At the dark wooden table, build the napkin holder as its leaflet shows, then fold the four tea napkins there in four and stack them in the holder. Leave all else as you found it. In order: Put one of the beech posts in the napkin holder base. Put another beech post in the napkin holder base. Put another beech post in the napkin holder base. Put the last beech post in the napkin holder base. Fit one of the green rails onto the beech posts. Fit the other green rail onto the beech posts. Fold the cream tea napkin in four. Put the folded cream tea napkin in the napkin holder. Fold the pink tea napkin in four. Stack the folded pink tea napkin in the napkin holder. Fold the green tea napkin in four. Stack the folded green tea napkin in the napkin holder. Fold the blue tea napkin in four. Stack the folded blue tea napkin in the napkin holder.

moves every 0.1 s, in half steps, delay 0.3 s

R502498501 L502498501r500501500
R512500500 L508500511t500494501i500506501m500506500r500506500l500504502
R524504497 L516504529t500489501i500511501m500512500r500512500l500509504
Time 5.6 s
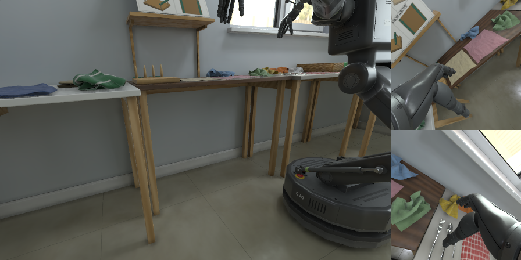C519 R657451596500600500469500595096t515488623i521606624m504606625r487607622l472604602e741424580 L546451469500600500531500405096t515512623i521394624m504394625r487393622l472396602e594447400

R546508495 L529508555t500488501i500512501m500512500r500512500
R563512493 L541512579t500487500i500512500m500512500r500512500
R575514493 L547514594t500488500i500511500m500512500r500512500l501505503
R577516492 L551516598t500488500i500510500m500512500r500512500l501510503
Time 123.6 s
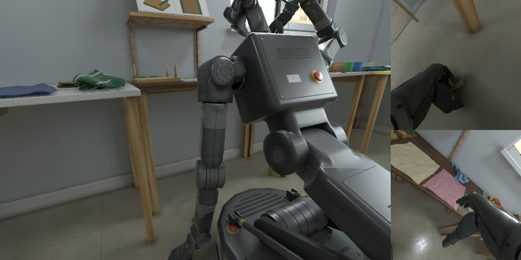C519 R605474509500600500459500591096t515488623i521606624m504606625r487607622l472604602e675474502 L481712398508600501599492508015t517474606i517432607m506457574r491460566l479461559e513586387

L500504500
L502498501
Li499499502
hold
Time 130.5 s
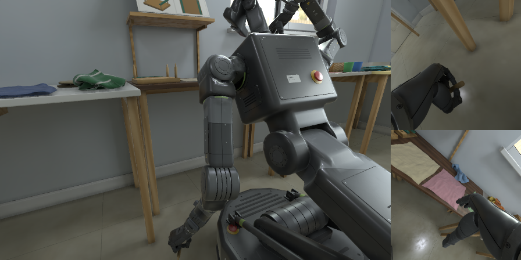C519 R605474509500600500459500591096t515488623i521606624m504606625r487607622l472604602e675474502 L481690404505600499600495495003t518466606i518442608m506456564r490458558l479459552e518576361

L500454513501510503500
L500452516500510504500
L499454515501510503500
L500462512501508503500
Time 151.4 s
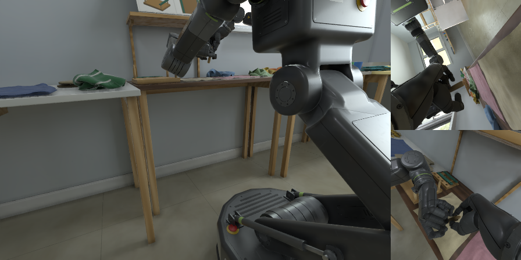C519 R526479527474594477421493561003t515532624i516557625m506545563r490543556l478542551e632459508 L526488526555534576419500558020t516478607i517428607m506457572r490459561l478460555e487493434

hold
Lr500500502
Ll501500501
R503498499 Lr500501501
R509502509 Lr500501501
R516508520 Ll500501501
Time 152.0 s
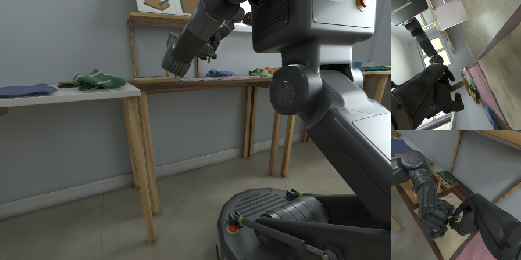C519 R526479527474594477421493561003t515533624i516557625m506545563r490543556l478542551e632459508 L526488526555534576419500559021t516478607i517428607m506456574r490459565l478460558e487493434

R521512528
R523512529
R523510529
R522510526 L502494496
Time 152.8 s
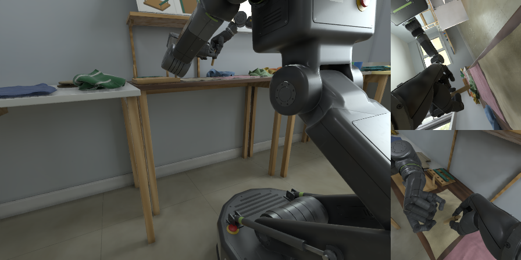C519 R532483535474594477421493561003t515533624i516557625m506545563r490543556l478542551e636460507 L526488526555534576419500559021t516478607i517428607m506456574r490460566l479461560e487493434

R500494496505500496500 L481430481493490496500
R501496494505498496500 L484456480488482493500
R500496496506498494500 L485478482482476490500
R500496496506500494500 L483482481480472491500
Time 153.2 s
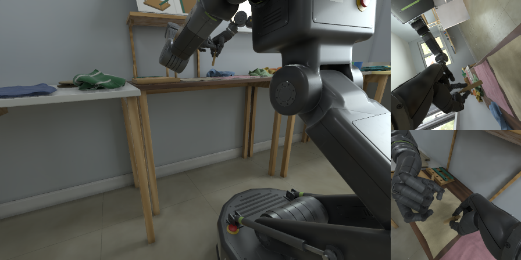C519 R532483535476595479421493560003t515533624i516557625m506545563r490543556l478542551e636460507 L524476525554535577418500558021t516478607i517428607m506456574r490460566l479461560e485489436

R500494496506500494500 L482482479478472490500
R502494496505500496500 L477484476478470490500
R503494495505500496500 L476484473481472489500e473506465
R503494495503500495500 L475484475480472491500e471502466
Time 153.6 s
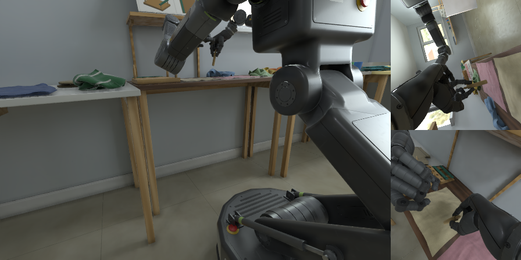C519 R533482535479596482420494560003t515533624i516557625m506545563r490543556l478542551e635459508 L520471522544541580410511543021t516478607i517428607m506456574r490460566l479461560e481490432

R502494496503500495500 L475484475480472491500
R502494496505500496500 L475484475480472491500
R502494496505500496500 L473484474481472489500
R502494496506500494500 L473484474480472491500
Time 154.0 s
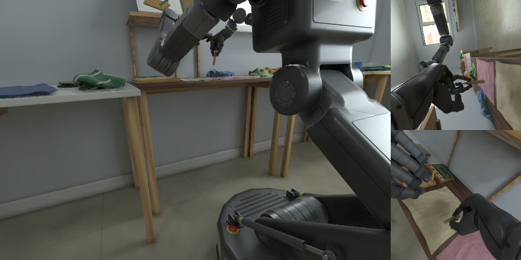C519 R533482534482597484420495560003t515533624i516557625m506545563r490543556l478542551e635457508 L515469517531550581405521524021t516478607i517428607m506456574r490460566l479461560e476491425

R502496496506500494500 L473486474480472491500
R502496496505498496500 L475484475480472491500
R501496494505498496500 L475484475478472490500
R502494496505500496500 L475484475478472490500
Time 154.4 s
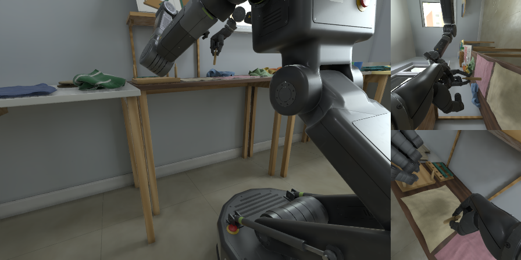C519 R533481534486598487420496559003t515533624i516557625m506545563r490543556l478542551e634456508 L509467513520559578404529502021t516478607i517428607m506456574r490460566l479461560e472491420

R501494494505500496500 L472484476480472491500
R503494495505500496500 L472486476480472491500
R501494494506500494500 L472484476480472491500
R501494494506500494500 L473486474478472490500
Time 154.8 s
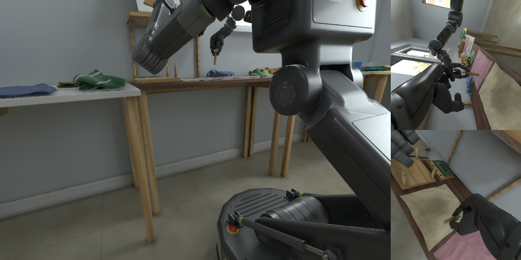C519 R533481534489599490419496559003t515533624i516557625m506545563r490543556l478542551e633455508 L504465508510569572408534480021t516478607i517428607m506456574r490460566l479461560e467489415

R501496494505500496500 L470488475480472491500
R503496495505500496500 L469488474480470491500
R503494495505500496500 L468490471481470489500
R501494494503498495500 L466492470481470489500
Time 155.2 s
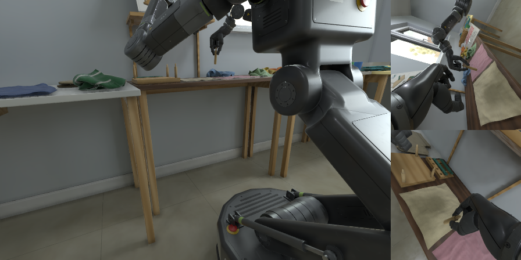C519 R533480533492599494419497559003t515533624i516557625m506545563r490543556l478542551e632453508 L498463503502578563416535459021t516478607i517428607m506456574r490460566l479461560e463485411

R502494492503498495500 L464494469480472491500
R502496492505500496500 L463494468480472491500
R502496492506500494500 L463494468481472492500
R500496491506500494500 L461496467481470492500
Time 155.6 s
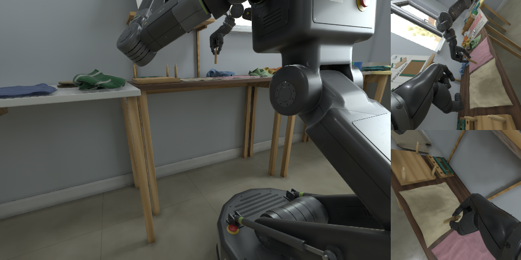C519 R534480532495600496419499558003t515533624i516557625m506545563r490543556l478542551e632452508 L491462497496585552428534439021t516478607i517428607m506456574r490460566l479461560e460482407

R500494488 L461496467480470491500
R501492485503498499500 L461496467481470489500
R502492483 L463496468481472489500
R502492483501496498500 L460496469481472492500
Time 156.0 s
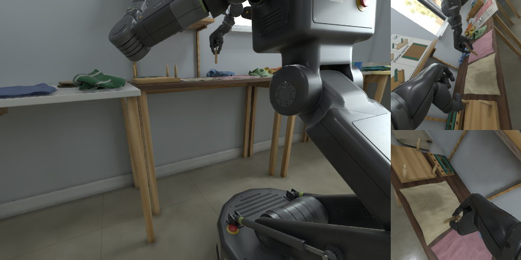C519 R534479531499600499419500558003t515533624i516557625m506545563r490543556l478542551e631450508 L483462491492591540443529423021t516478607i517428607m506456574r490460566l479461560e457478403

R502492480 L460496469480470491500
R502494480500496500500 L460496469480470491500
R502494480 L461496467480470491500
R502494480499498502500 L461496467481472492500
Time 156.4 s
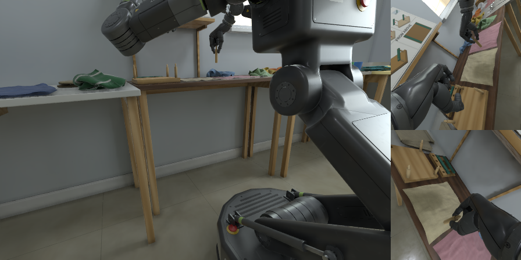C519 R534478528500600500418500557003t515533624i516557625m506545563r490543556l478542551e631450508 L475462485492596526461522411021t516478607i517428607m506456574r490460566l479461560e454474399

R500494479500498500500 L461498467481472492500
R500494479500496500500 L460500469480472491500
R500494479 L459500466481472492500
R502494480 L455502462484472491500
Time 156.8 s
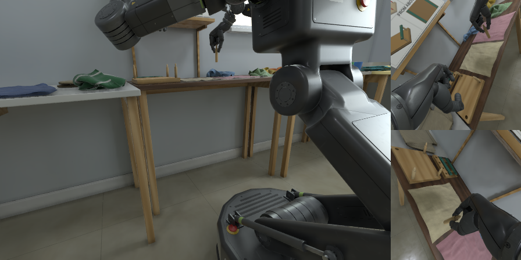C519 R533477525499600500417500555003t515533624i516557625m506545563r490543556l478542551e631449508 L467462478495599513480511403021t516478607i517428607m506456574r490460566l479461560e452471395

R501494482500498500500 L444504449491476495500
R502494480 L432508438496480498500
R500494479500498500500 L425512432499484502500
R500494479500498500500 L425514432499484502500
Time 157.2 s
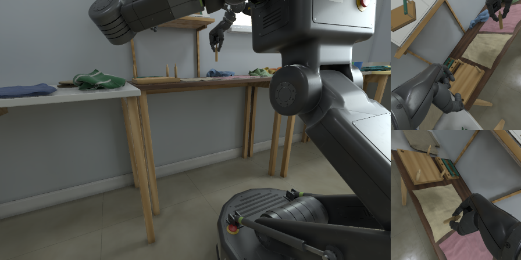C519 R533477521500600500416500554003t515533624i516557625m506545563r490543556l478542551e631449508 L459462471500600501499501400021t516478607i517428607m506456574r490460566l479461560e451467392

R502494480 L427514433500484500500
R502494480500496500500 L425514432500484500500
R502494480 L426514430500484500500
R501494482 L429512434499484502500e513470418
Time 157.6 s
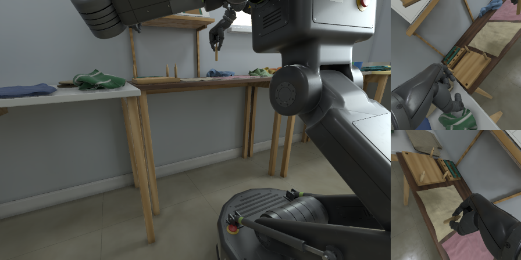C519 R533476517500600500415500553003t515533624i516557625m506545563r490543556l478542551e630449508 L445465458500600500511500401021t516478607i517428607m506456574r490460566l479461560e450466377

R501496485500498500500 L441510445499486502500e512490449
R501496489t502510497 L457508458499490502500e509508475
R501498494 L477504476500494500500e505512491
R502498496
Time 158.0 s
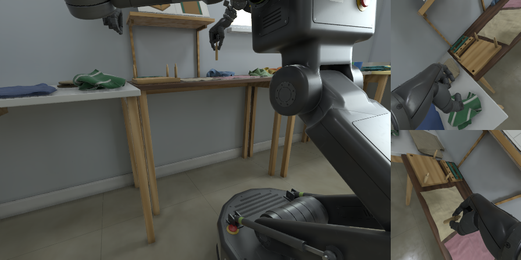C519 R532475514500600500414500551003t515533624i516557625m506545563r490543556l478542551e630448508 L430468446500600500521500402021t516478607i517428607m506456574r490460566l479461560e451460359

hold
hold
hold
hold
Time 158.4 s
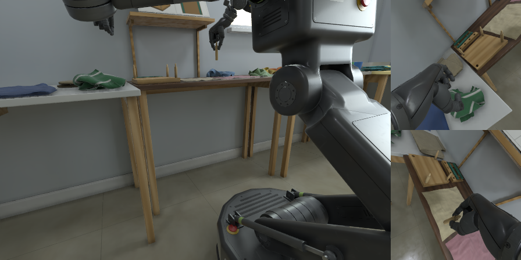C519 R532475513500600500414500551003t515533624i516557626m506545563r490543556l478542551e630448508 L426469442500600500524500403021t516478607i517428607m506456574r490460566l479461560e453461356

hold
R504498500 L505498498
hold
hold
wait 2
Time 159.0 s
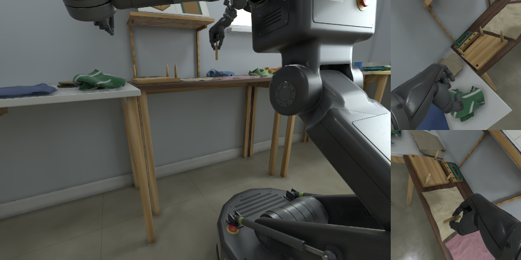C519 R532475513500600500414500551003t515533624i516557626m506545563r490543556l478542551e630448508 L426469442500600500524500403021t516478607i517428607m506456574r490460566l479461560e453461356

B506505500
B517513500
B531524500
B541531500
R492506507498500499500 B547536500
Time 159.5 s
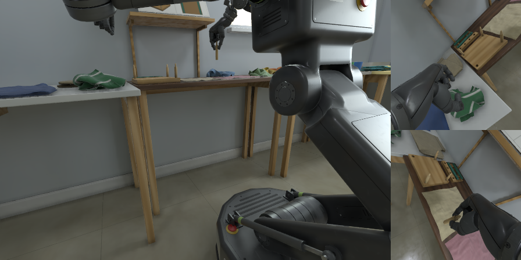C519 R532475513500600500414499551003t515533624i516557626m506545563r490543556l478542551e629448509 L426468442499600500524500403021t516478607i517428607m506456574r490460566l479461560e452462357

B548537499
B545536499
B539531500
B531524500
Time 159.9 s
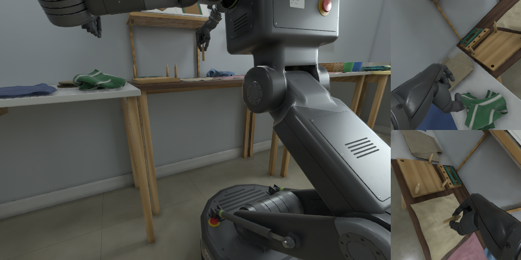C519 R512476524500600500414500551003t515533624i516557626m506545563r490543556l478542551e613448518 L406469453500600500525500403021t516478607i517428607m506456574r490460566l479461560e436462366

B519514500
hold
hold
hold
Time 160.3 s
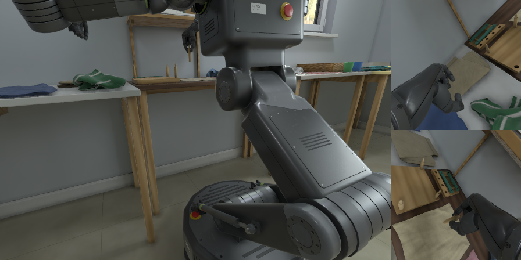C519 R495476533500600500414500551003t515533624i516557626m506545563r490543556l478542551e595448527 L389469462500600500524500403021t516478607i517428607m506456574r490460566l479461560e417462375

hold
hold
hold
hold
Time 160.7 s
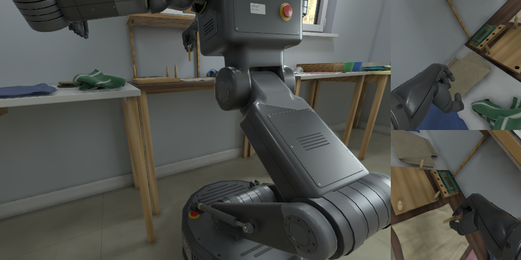C519 R496475533499600500414499551003t515533624i516557626m506545563r490543556l478542551e593448528 L390468461499600500524500403021t516478607i517428607m506456574r490460566l479461560e415462376

hold
hold
hold
hold
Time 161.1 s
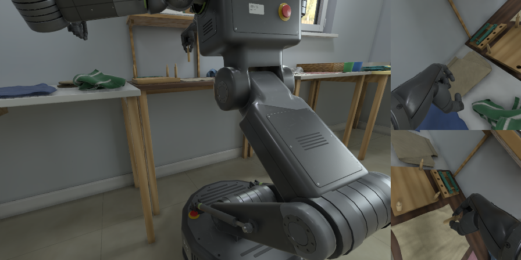C519 R495475533500600500414500551003t515533624i516557626m506545563r490543556l478542551e593448528 L388469462500600500524500403021t516478607i517428607m506456574r490460566l479461560e415462376

R490498490
R477498480500498500500
R458496468500496500500
R446496461500494500500
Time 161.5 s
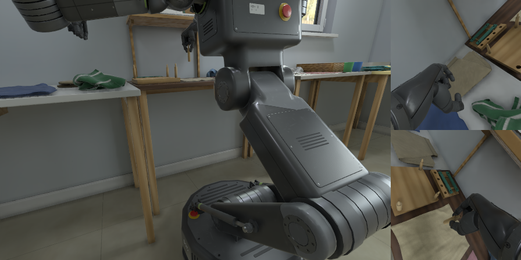C519 R495475533500600500414500551003t515533624i516557626m506545563r490543556l478542551e593448528 L389469462500600500524500403021t516478607i517428607m506456574r490460566l479461560e415462376

R440496456500494500500
R438496455500494500500
R438496455502494501500
R438496455502494501500
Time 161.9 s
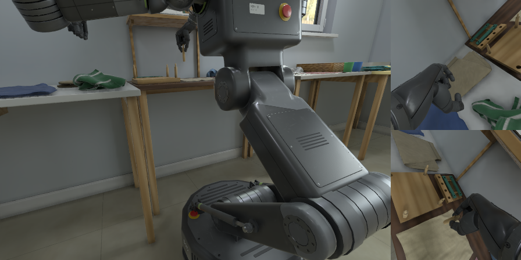C519 R486475527500600500413500548003t515533624i516557626m506545563r490543556l478542551e585447528 L389469462500600500524500403021t516478607i517428607m506456574r490460566l479461560e415462376

R436496454501492503500
R436496454499492502500
R440498456500494500500
R442500452500494500500
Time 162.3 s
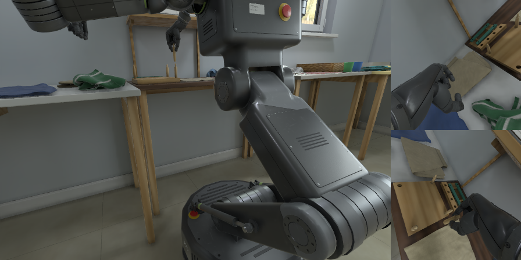C519 R474475519500600500411500545003t515533624i516557626m506545563r490543556l478542551e573446526 L389469462500600500524500403021t516478607i517428607m506456574r490460566l479461560e415462376

R444504449500494500500
R446506445499492502500e443490471
R450510441501492503500e447474471
R453512440501492503500e455458471
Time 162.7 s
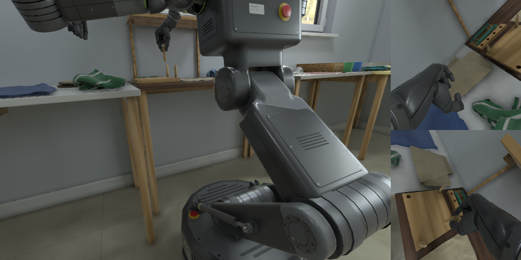C519 R462475510500600500409500541003t515533624i516557626m506545563r490543556l478542551e561444521 L389469462500600500524500403021t516478607i517428607m506456574r490460566l479461560e415462376

R456516439500492500500e455454466
R457516440500492500500e454466463
R458516439500492500500
R458516439499492502500
